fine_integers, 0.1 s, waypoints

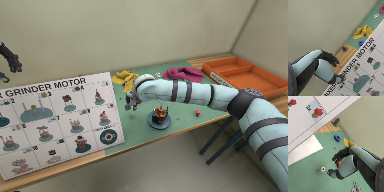R 563 3 75, 0 0 -100, 89 45 0, 26, tips 12 20 104, 20 59 105, 6 59 105. L 479 312 328, 0 0 -100, -99 -13 0, 35, tips 13 -16 104, 20 -63 105, 5 -63 105. Base. Camera 175 -7 507, 72 -8 -69, -10 -99 2
56316,262,7467,-16521,-26717,-15,2619,1211,2004,10414,2005,5875,10533,554,5890,10534,47868,31246,32755,23600,-20735,-77,3485,1260,-1554,10440,2007,-6275,10499,531,-6322,10505,0,0,0

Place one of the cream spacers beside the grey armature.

56289,-32,7407,-16569,-26754,24,2588,1225,1987,10416,2002,5879,10531,583,5860,10529,47844,31152,32699,23640,-20694,-34,3456,1270,-1532,10441,2004,-6280,10497,484,-6316,10500,-27,-37,-2
